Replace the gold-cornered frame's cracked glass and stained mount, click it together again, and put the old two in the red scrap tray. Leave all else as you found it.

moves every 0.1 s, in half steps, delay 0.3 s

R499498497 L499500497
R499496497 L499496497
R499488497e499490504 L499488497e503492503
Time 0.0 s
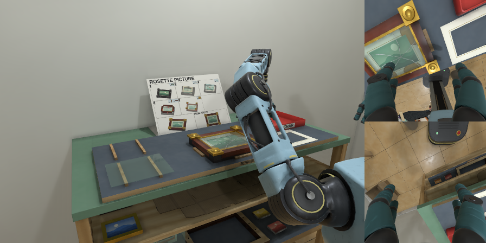C518 R683571455500600500400500500112t519434631i519566631m481566631r481434631e712534387 L573570468500600500600500500112t519566631i519434631m481434631r481566631e544534399

R499478497e499478504 L499478497e503480503
R499464497e499464504 L499464497e501466503
R499452497e499454504 L499454497e501456503
R499442497e497446503 L499442497e505450504
R501432498e494444504 L499432497e509446504
R501436498e494444504 L499434497e507446503
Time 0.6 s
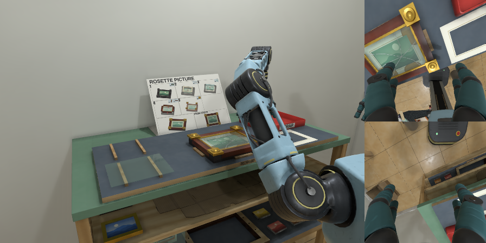C518 R683566455500600500400500500112t519434631i519566631m481566631r481434631e712529387 L573565468500600500600500500112t519566631i519434631m481434631r481566631e544529399

R499438497e494444504 L499438497e506448502
R499446497e497446503 L501446498e503450503
R499446497e499448504 L501446498e503450503
R499446497e499448504 L499446497e503448503
R499444497e497446503 L499444497e503448503
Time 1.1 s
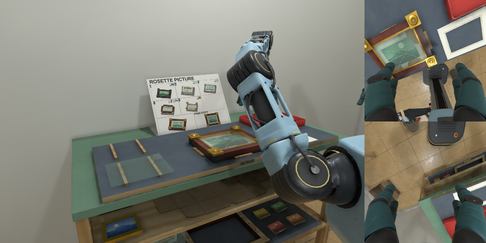C518 R683554455500600500400500500112t519434631i519566631m481566631r481434631e712517387 L573552468500600500600500500112t519566631i519434631m481434631r481566631e545518399

R499446497e497446503 L500446496e501448503
R499444497e497448503 L500446496e501448503
R499444497e499448504 L499446497e503448503
R499444497e499448504 L499444497e503448503
R499446497e499446504 L499446497e503448503
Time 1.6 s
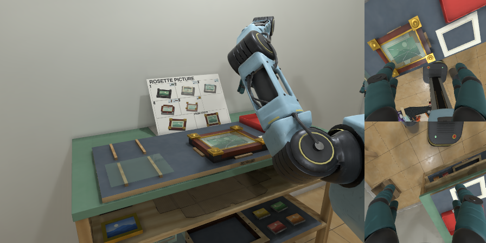C518 R683542455500600500400500500112t519434631i519566631m481566631r481434631e712506387 L573541468500600500600500500112t519566631i519434631m481434631r481566631e545506399

R499446497e499446504 L499446497e501448503
R499446497e499446504 L499446497e501448503
R499442497e497446503 L499444497e503448503
R501444498e497446503 L499444497e503448503
R501444498e497446503 L499444497e503448503
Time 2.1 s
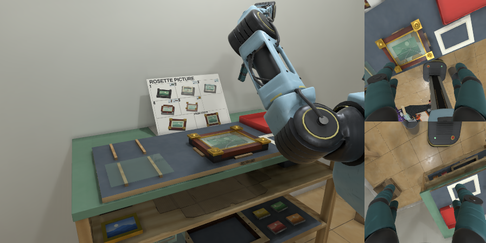C518 R683530455500600500400500500112t519434631i519566631m481566631r481434631e712494387 L573528468500600500600500500112t519566631i519434631m481434631r481566631e544494399

R499448497e499446502 L499448497e501448503
R499454497e501448503 L500456496e497448501
R499466497e501458503 L500466496e497458501
R499478497e501474503 L499478497e499474502
hold
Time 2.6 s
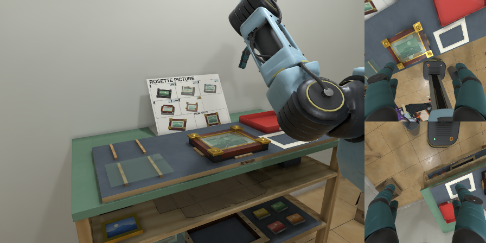C518 R683519456500600500400500500112t519434631i519566631m481566631r481434631e712482387 L573518468500600500600500500112t519566631i519434631m481434631r481566631e544483399

hold
hold
hold
hold
B502501503
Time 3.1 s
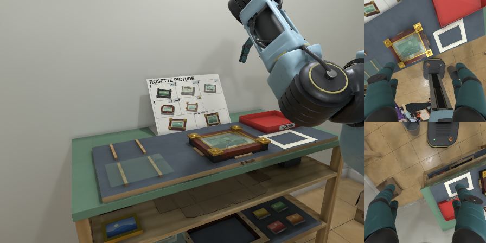C518 R683516456500600500400500500112t519434631i519566631m481566631r481434631e712479387 L573515468500600500600500500112t519566631i519434631m481434631r481566631e544479399

B510503512
B520506525
B529509538
B537513548
L493502502 B544515556
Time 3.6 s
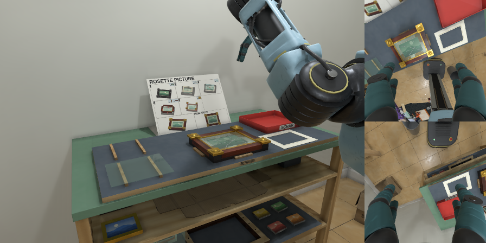C518 R678515461499600500400499496112t519434631i519566631m481566631r481434631e709479395 L567514469500600500600500504112t519566631i519434631m481434631r481566631e540479401

B547516561
B547517562
B546517560
B543515556
B537513548
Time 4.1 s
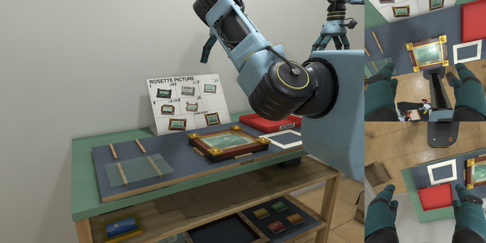C518 R634516498500600500404500473112t519434631i519566631m481566631r481434631e684479435 L525515480500600500596500527112t519566631i519434631m481434631r481566631e518479405

R502498494 B530510538
B520506526
B510503513
hold
hold
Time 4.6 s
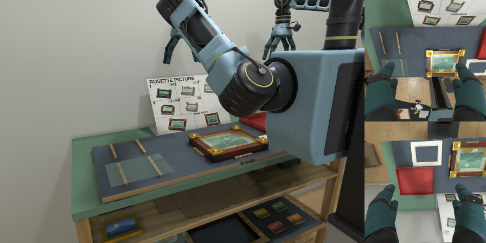C518 R603516515500600500409500459112t519434631i519566631m481566631r481434631e660479463 L497515481501600500591500541112t519566631i519434631m481434631r481566631e500479405

hold
hold
hold
hold
hold
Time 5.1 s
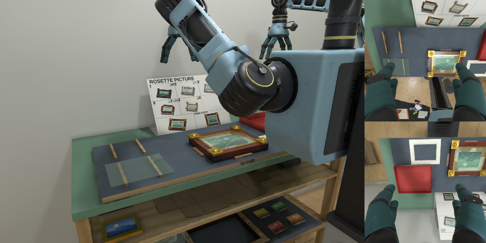C518 R604516514500600500409500459112t519434631i519566631m481566631r481434631e659479464 L499515481500600500591500541112t519566631i519434631m481434631r481566631e500479406

hold
hold
hold
hold
hold
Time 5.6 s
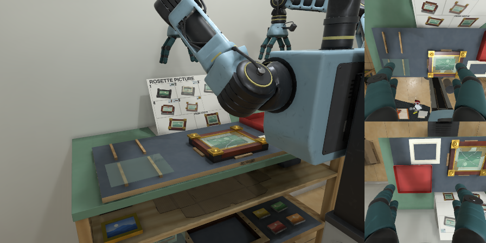C518 R604516514500600500409500459112t519434631i519566631m481566631r481434631e659479464 L498515480500600500591500541112t519566631i519434631m481434631r481566631e500479406

hold
hold
hold
hold
R499502497500498500500t500507500i500493500m500493500r500507500 L503510497500522500500t500493500i500507500m500507500r500493500e488512504
